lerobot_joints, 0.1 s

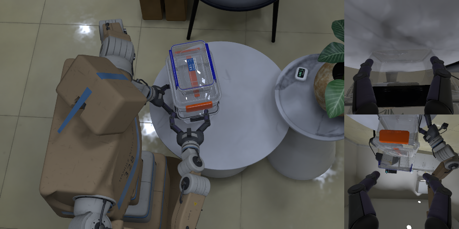R joints 52 5 -75 98 -34 -11 -44, 268 201 333, -10 94 -34, -99 -13 -7, 99, tips 0 -58 146, 0 57 147. L joints -20 50 -67 103 61 -30 -41, 190 387 48, 64 17 -75, -26 97 0, 126, tips 0 75 146, 0 -75 146. Torso joints 344. Camera 368 -532 1945, -9 41 -91, 99 8 -6
{"right_j1.pos": 51.9, "right_j2.pos": 5.3, "right_j3.pos": -74.8, "right_j4.pos": 98.1, "right_j5.pos": -33.9, "right_j6.pos": -10.7, "right_j7.pos": -44.0, "right_grip.pos": 79, "right_thumb_x.pos": 0.0, "right_thumb_y.pos": -58.4, "right_thumb_z.pos": 145.9, "right_index_x.pos": 0.0, "right_index_y.pos": 57.4, "right_index_z.pos": 146.5, "left_j1.pos": -20.3, "left_j2.pos": 50.1, "left_j3.pos": -67.4, "left_j4.pos": 103.4, "left_j5.pos": 60.8, "left_j6.pos": -30.3, "left_j7.pos": -40.9, "left_grip.pos": 100, "left_thumb_x.pos": 0.0, "left_thumb_y.pos": 74.6, "left_thumb_z.pos": 145.9, "left_index_x.pos": 0.0, "left_index_y.pos": -74.7, "left_index_z.pos": 146.3, "t1.pos": 344.1}

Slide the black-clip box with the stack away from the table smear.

{"right_j1.pos": 51.9, "right_j2.pos": 5.3, "right_j3.pos": -74.8, "right_j4.pos": 98.0, "right_j5.pos": -33.9, "right_j6.pos": -10.7, "right_j7.pos": -44.0, "right_grip.pos": 79, "right_thumb_x.pos": 0.0, "right_thumb_y.pos": -59.2, "right_thumb_z.pos": 145.9, "right_index_x.pos": 0.0, "right_index_y.pos": 57.8, "right_index_z.pos": 146.4, "left_j1.pos": -18.8, "left_j2.pos": 47.9, "left_j3.pos": -65.6, "left_j4.pos": 103.6, "left_j5.pos": 61.4, "left_j6.pos": -33.9, "left_j7.pos": -41.6, "left_grip.pos": 100, "left_thumb_x.pos": 0.0, "left_thumb_y.pos": 74.5, "left_thumb_z.pos": 146.0, "left_index_x.pos": 0.0, "left_index_y.pos": -74.1, "left_index_z.pos": 146.3, "t1.pos": 344.2}
